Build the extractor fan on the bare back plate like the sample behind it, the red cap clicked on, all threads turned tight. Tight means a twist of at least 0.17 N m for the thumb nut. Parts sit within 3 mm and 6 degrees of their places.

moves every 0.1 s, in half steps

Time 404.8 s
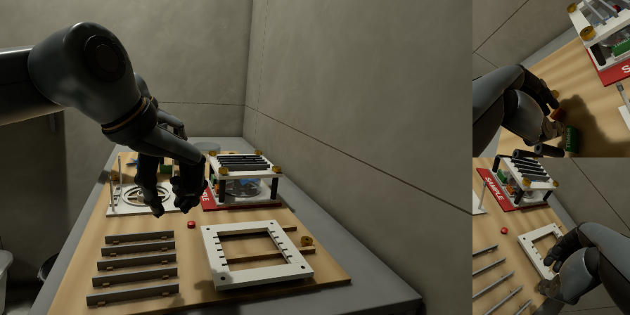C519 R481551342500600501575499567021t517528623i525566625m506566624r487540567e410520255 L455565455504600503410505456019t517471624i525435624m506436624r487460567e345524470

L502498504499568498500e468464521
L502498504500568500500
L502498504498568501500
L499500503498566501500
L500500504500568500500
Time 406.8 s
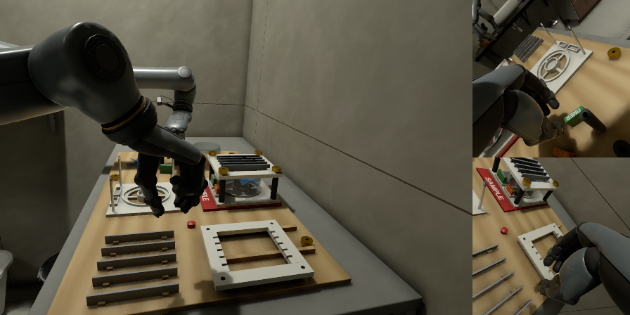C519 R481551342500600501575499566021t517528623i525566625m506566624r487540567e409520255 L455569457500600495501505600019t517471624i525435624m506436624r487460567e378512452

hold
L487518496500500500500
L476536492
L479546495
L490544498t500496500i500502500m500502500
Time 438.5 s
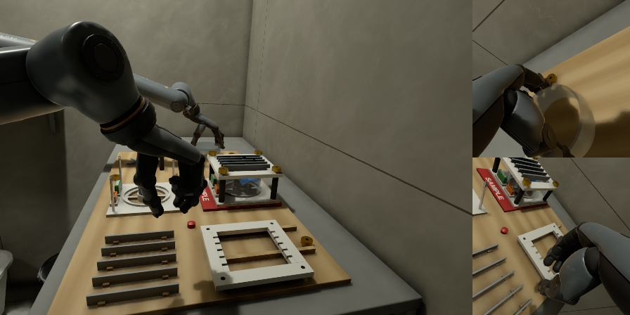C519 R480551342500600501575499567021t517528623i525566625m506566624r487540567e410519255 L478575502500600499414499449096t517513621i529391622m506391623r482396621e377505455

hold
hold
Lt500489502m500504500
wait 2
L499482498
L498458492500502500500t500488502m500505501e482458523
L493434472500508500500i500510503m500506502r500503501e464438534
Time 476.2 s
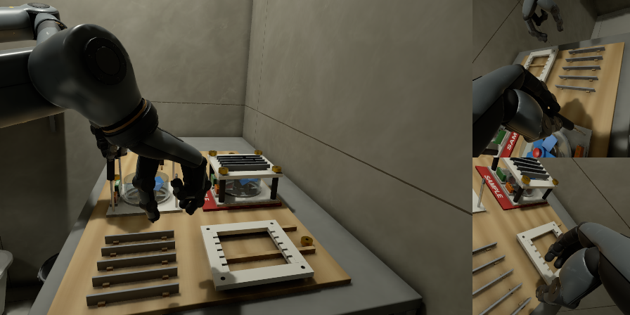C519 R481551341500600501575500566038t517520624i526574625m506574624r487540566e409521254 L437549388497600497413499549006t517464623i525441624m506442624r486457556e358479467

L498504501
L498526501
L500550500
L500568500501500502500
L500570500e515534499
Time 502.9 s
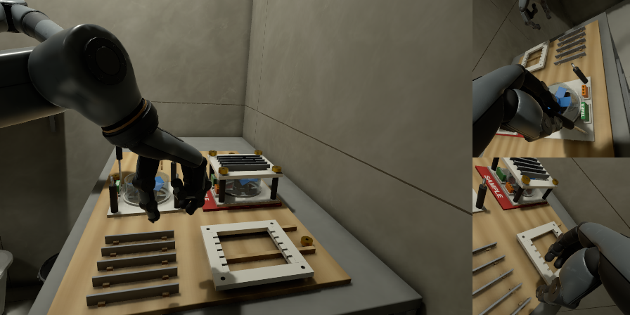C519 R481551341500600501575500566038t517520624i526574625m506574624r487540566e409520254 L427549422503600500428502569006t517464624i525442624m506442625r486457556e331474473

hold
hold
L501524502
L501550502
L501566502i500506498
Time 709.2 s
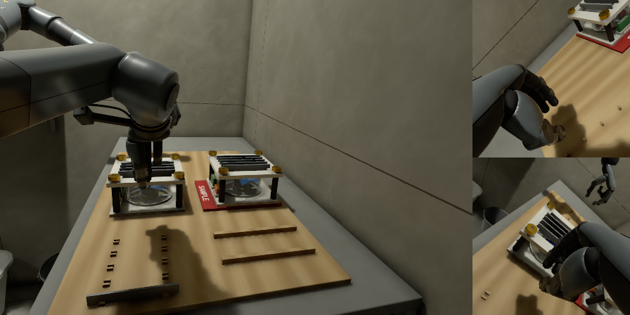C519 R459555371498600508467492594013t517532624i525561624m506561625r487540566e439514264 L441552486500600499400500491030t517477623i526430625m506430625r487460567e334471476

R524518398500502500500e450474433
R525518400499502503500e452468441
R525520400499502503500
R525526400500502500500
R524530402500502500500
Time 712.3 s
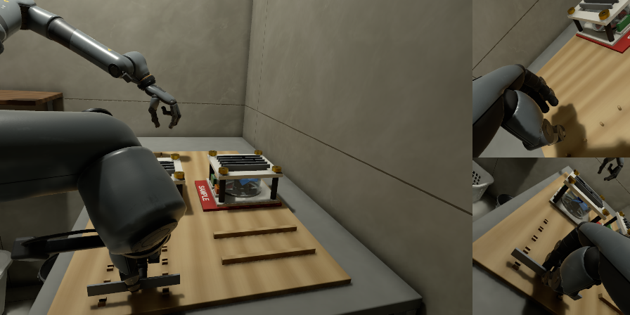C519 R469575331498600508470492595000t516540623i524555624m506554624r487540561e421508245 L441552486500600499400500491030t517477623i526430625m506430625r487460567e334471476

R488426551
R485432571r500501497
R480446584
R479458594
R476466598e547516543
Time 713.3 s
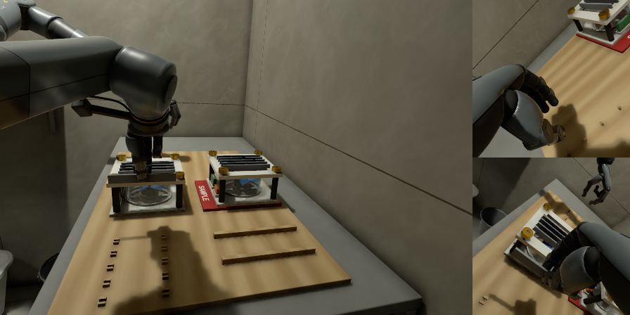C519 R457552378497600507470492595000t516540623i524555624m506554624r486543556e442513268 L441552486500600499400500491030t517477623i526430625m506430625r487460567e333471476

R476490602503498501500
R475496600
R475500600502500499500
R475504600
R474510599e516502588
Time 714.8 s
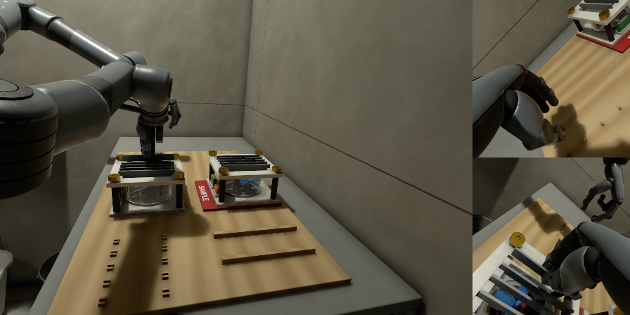C519 R446557420497600509469491595000t516540623i524555624m506554624r486543556e451519306 L441552486500600499400500491030t517477623i526430625m506430625r487460567e334471476

R499504498
R499506498497498499500
R499506498497498499500
R500504500
R501506502
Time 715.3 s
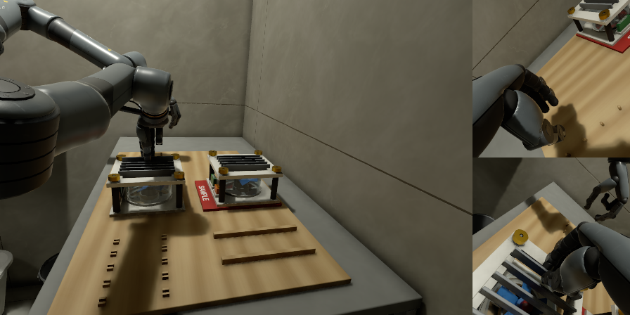C519 R446559420497600507468492594000t516540623i524555624m506554624r486543556e451519306 L441552486500600499400500491030t517477623i526430625m506430625r487460567e334471476

R499506503
R499504503
R498504501
R498506501
R500506500
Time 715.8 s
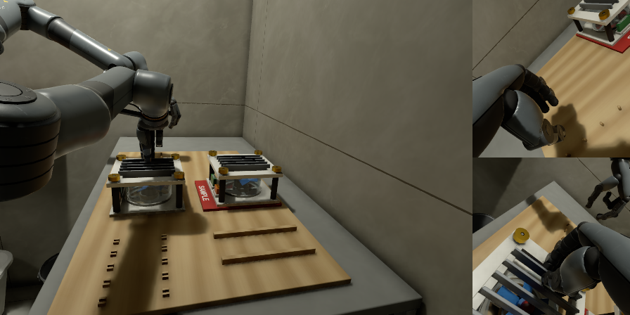C519 R446560421497600507468492594000t516540623i524555624m506554624r486543556e451520307 L441552486500600499400500491030t517477623i526430625m506430625r487460567e334471476

R500506500
hold
hold
R500500500
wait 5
R498502501t502513495i499493497m500493497
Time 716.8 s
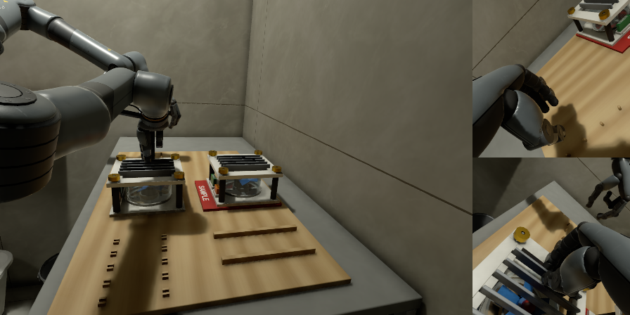C519 R446561420497600507468492594000t516540623i524555624m506554624r486543556e451520306 L441552486500600499400500491030t517477623i526430625m506430625r487460567e333471476

Rt500501500i500499500m500499500
Rt500499500i500501500m500501500
Rt500499500i500502500m500502500
R499502503t500499500i500502500m500502500
R499500503t500498500i500503500m500503500
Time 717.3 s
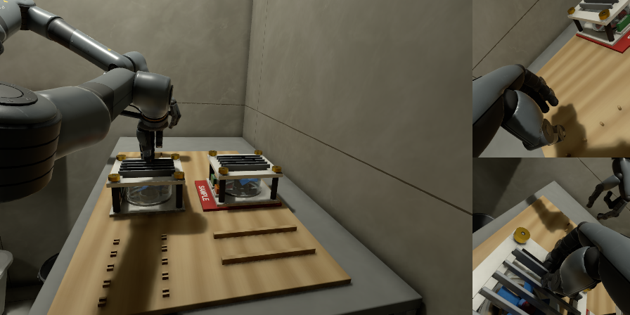C519 R446561421497600507468492594004t516537624i524557625m506556625r486543556e451520307 L441552486500600499400500491030t517477623i526430625m506430625r487460567e333471476

R499492503t500495500i500505500m500505500r500499503
R501482502t501497499i500501500m500502500r500499505
R503466496t501493499i501506500m500506500r500497506
R507454487500502500500t501489500i501510500m500511500r500498506
R520450460498512501500t500485500i501516500m500516500r500499505
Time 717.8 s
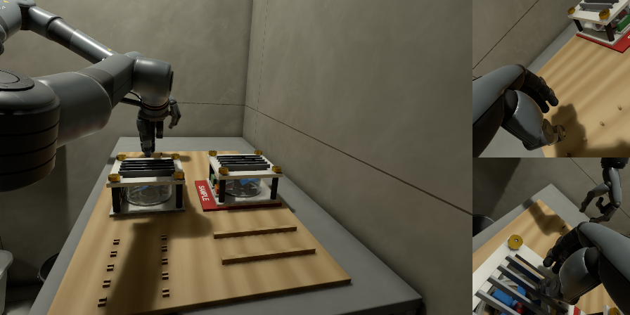C519 R447553419497600507469492595023t517527623i525566624m506566625r487540563e452517306 L441552486500600499400500491030t517477623i526430625m506430625r487460567e333471476

R533454434498524501500t500487500i501514500m500514500r500500504
R541460418497530499500
R543470413497532499500t500496500
R544476415496532500500
R546480414496534500500
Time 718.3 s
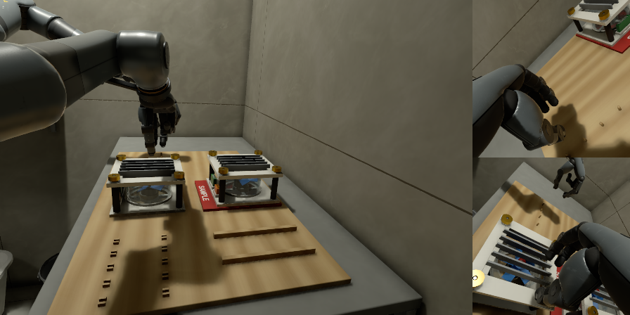C519 R459544396500600505498495600045t517516623i526578625m506578625r487541566e450512285 L441552486500600499400500491030t517477623i526430625m506430625r487460567e334471476

R544482415496534500500e474474419
R544484410496532500500
R544488410496532502500
R547490411496532502500
R545492412496532500500
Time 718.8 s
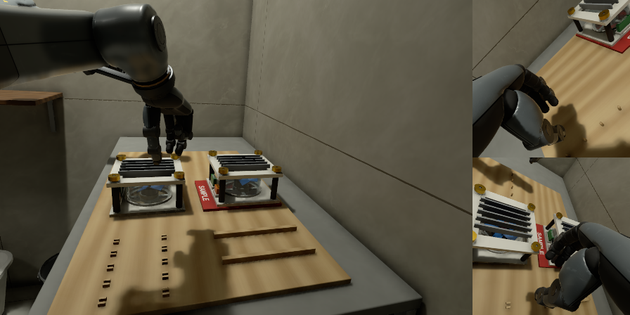C519 R470540374500600502526498596045t517516623i526578625m506578625r487541566e441506264 L441552486500600499400500491030t517477623i526430625m506430625r487460567e334471476

R541498418496530500500
R531508437498522501500
R520514460498510501500
R511512481498504501500
hold
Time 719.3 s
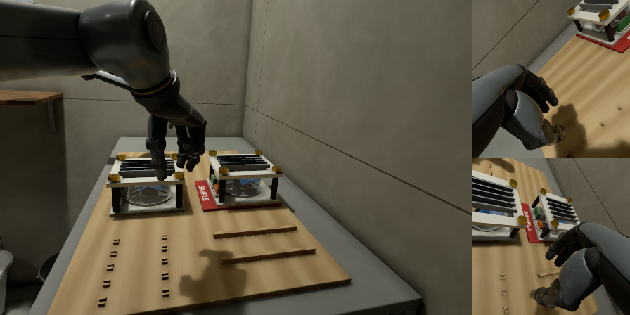C519 R478542360500600500542500591045t517516623i526578625m506578625r487541566e433503255 L441552486500600499400500491030t517477623i526430625m506430625r487460567e334471476

hold
hold
hold
hold
hold
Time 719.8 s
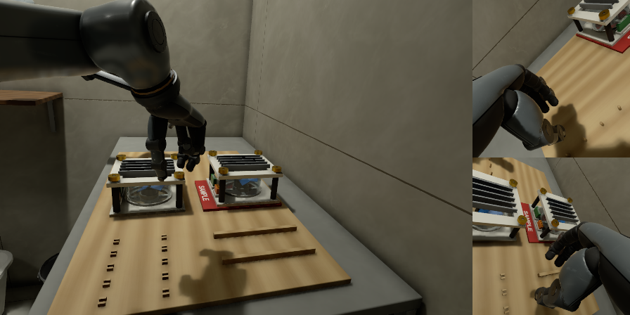C519 R478542360500600500542500591045t517516623i526578625m506578625r487541566e434503255 L441552486500600499400500491030t517477623i526430625m506430625r487460567e333471476

hold
hold
hold
hold
hold
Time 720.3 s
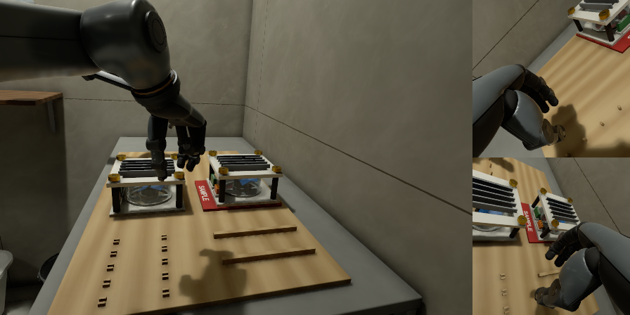C519 R478542360500600500542500591045t517516623i526578625m506578625r487541566e434503255 L441552486500600499400500491030t517477623i526430625m506430625r487460567e333471476

done
